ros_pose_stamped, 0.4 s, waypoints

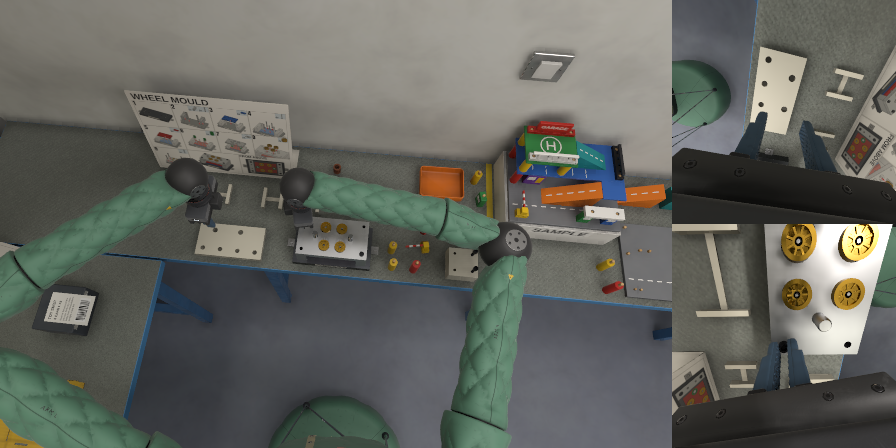R 724 79 99, 0 0 -100, -99 -11 0, 11. L 709 310 171, 0 -1 -100, 99 -10 0, 42. Base. Camera 280 -7 1248, 35 0 -94, 0 -100 0
right_pose: {position: {x: 0.7241, y: 0.0787, z: 0.0985}, orientation: {x: -0.746, y: 0.666, z: 0.001, w: 0.002}}
right_gripper: {position: 0.0107}
left_pose: {position: {x: 0.7093, y: 0.3096, z: 0.1712}, orientation: {x: 0.743, y: 0.669, z: -0.002, w: 0.001}}
left_gripper: {position: 0.0417}
base: {forward: 0.0000, left: 0.0000, turn_left: 0.000}

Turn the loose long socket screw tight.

right_pose: {position: {x: 0.7245, y: 0.0777, z: 0.0999}, orientation: {x: -0.374, y: 0.928, z: -0.001, w: -0.001}}
right_gripper: {position: 0.0000}
left_pose: {position: {x: 0.7093, y: 0.3094, z: 0.1713}, orientation: {x: 0.743, y: 0.669, z: -0.002, w: 0.001}}
base: {forward: 0.0000, left: -0.0001, turn_left: 0.000}
